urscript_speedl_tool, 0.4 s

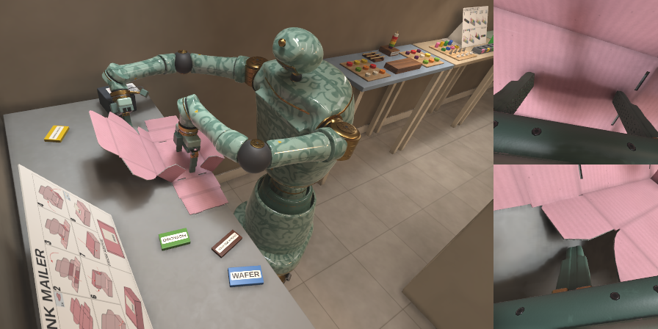R -338 745 938, 31 78 -54, 39 -63 -68, 0. L -121 760 840, -7 100 -4, 52 0 -86, 110. Base. Camera 1636, 9 67 74, 99 -13 0

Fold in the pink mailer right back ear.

speedl(in_tool([0.071, -0.003, -0.024, -0.01, -0.05, 0.03]), a=5) # right
rq_move(254) # right
speedl(in_tool([0.001, -0.001, 0.015, 0.00, 0.00, 0.00]), a=5) # left
rq_move(0) # left
set_base([0.000, 0.000, 0.000])
